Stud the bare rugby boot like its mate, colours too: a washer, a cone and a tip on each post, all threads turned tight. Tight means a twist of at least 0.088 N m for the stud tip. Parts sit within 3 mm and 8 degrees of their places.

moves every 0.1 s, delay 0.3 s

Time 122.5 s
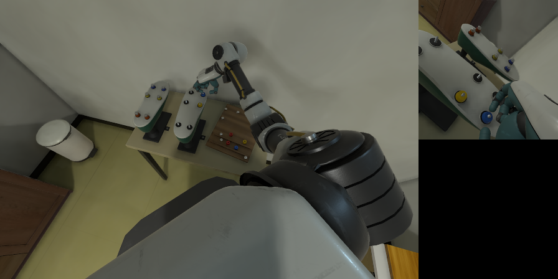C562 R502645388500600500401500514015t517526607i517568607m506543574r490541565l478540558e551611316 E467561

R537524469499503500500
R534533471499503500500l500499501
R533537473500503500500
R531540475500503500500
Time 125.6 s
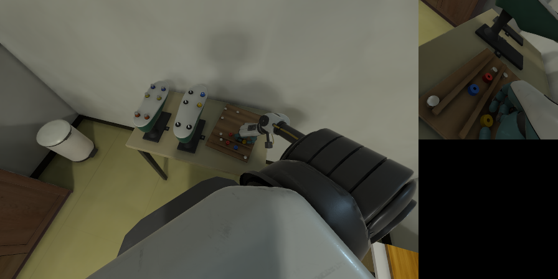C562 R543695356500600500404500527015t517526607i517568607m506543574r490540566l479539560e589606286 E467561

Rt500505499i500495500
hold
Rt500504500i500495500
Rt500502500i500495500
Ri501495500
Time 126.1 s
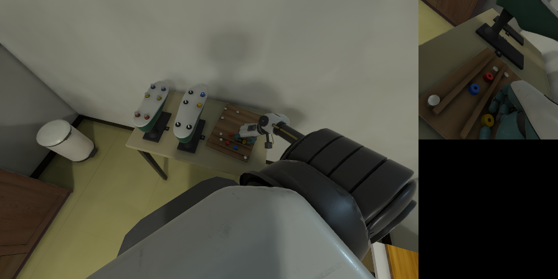C562 R543695356500600500404500527009t517530606i518564608m506543574r490540566l479539560e588607286 E467561

Rt500498500i500499500
Rt500501499i500498499m500500499r500500499l500501499
Rt501504498i501497498m500500497r500500497l501500497
Rt501505497i501496497l501500497
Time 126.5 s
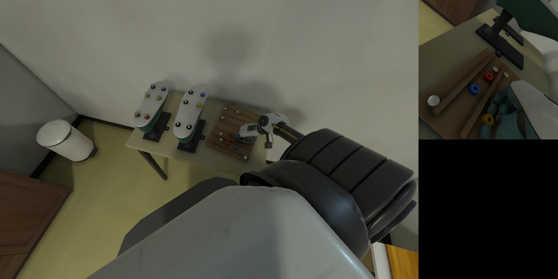C562 R543695356500600500404500527007t517530607i518561608m506543574r490540566l479539560e589607286 E467561

Rt500504498m500500497r500500497l501501497
Rt500505498i501493497m500500497r500500497l501500497
Ri501492497m500500497r500500497l500500498
Rm500500497r500500497l500500498
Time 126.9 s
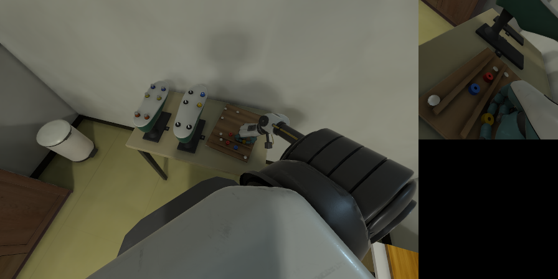C562 R543695356500600500404500527006t518531606i518562608m506543571r490540563l479539557e589607286 E467561

hold
Rm500500497r500501497l500501498
R499498500
R499491500
R497482501m500501498r499501499l500501499
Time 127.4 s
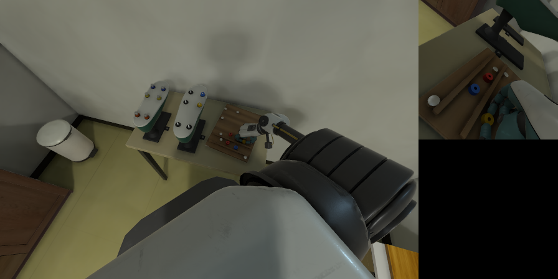C562 R543695356500600500404500527006t518531606i518562608m506543566r490540559l479540553e589607286 E467561

R489470504
R480462508
R470457511m500501499r500501499l500501499
R464456514
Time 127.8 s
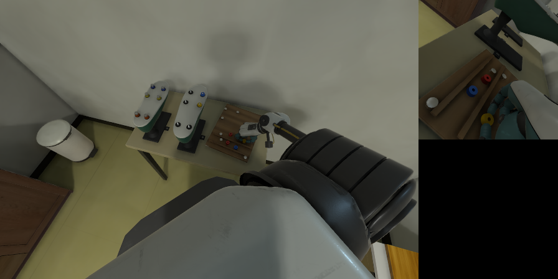C562 R543691356500600500404500527006t518531606i518562608m506544564r490541557l478541552e592603287 E467561

R460455516
R459456516
R459457516
R459456516
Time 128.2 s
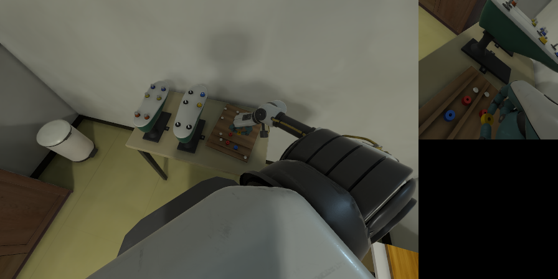C562 R531675361500600500404500527007t518531606i518562608m506545563r490542556l478542551e592601292 E467561

R459456516
R459459516
R455463518
R452469519
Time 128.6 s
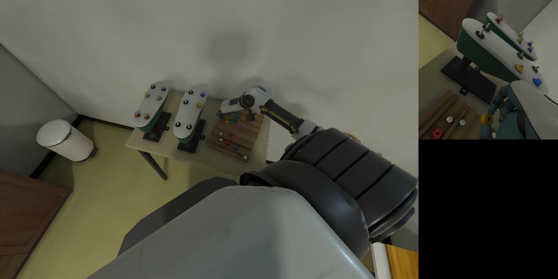C562 R515658367500600500404500528007t518531606i518562608m506545563r490542556l478542551e582607297 E467561

R448477520
R446484521
R446492521
R448497520
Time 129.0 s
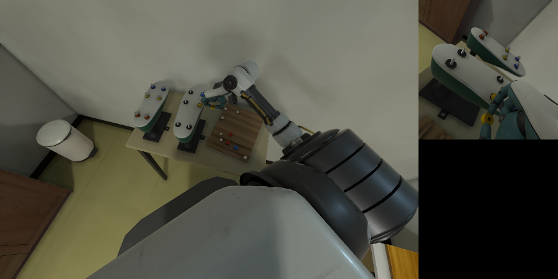C562 R495643375499600500404500528007t518531606i518562608m506545563r490542556l478542551e556617305 E467561

R458503515
R470506510
R485505505
hold
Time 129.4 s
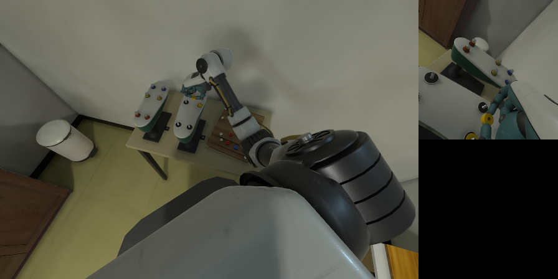C562 R475642383500600499404500527007t518531606i518562608m506545563r490542556l478542551e529618310 E467561

hold
hold
hold
hold
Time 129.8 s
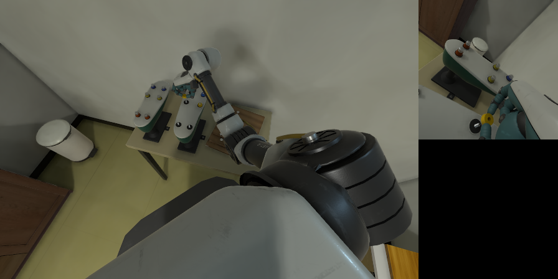C562 R471644385500600499404500527007t518531606i518562608m506545563r490542556l478542551e524617311 E467561

R500498498
R501498497
hold
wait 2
R500504499
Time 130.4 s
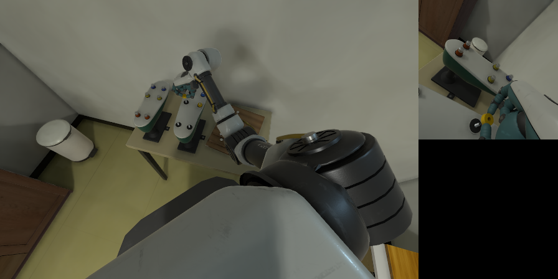C562 R472644385500600500404500527007t518531606i518562608m506545563r490542556l478542551e525617310 E467561

R500508499
R500510499
R500508499
R500506499
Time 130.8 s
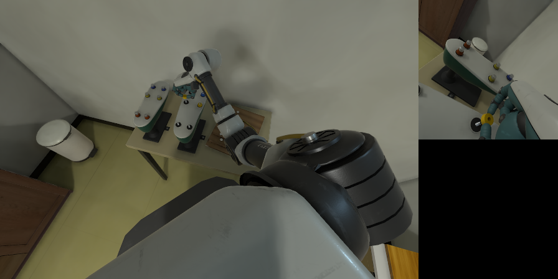C562 R472646385500600500404500527007t518531606i518562608m506545563r490542556l478542551e525617310 E467561

R499503498
R499502499
R500502499
R500503499
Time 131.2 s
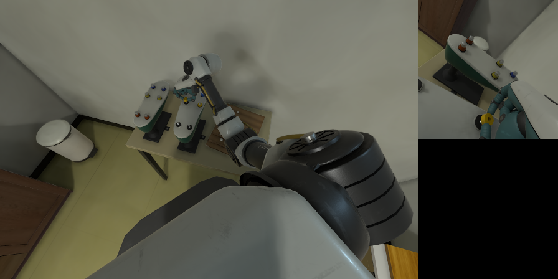C562 R472649385500600500404500527007t518531606i518562608m506545563r490542556l478542551e525618309 E467561

R500503499t499505498r500501500
R500504498
R500504498
hold
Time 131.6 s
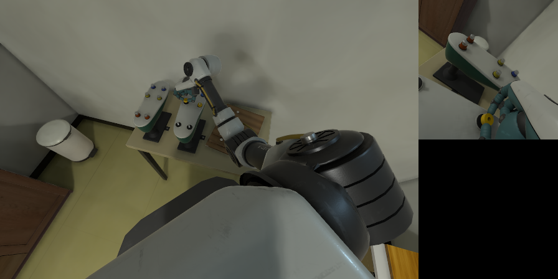C562 R472651385500600500404500527007t518531607i518561608m506545563r490542556l478542551e525618309 E467561

R499500499
hold
hold
hold
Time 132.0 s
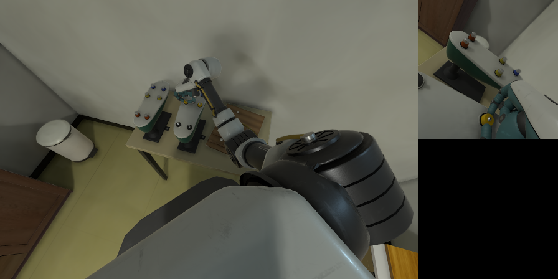C562 R472652385500600500404500527007t517531607i518561608m506545563r490543556l478542551e525618309 E467561

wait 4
Rt500504498i501494497
Rt500501499i500498499
R500498499t500499500i500501500
Rt500496500i500504500
Rt499494500i499506500m500500501
Rt500495500i499506500m500499505r500498504l500500503
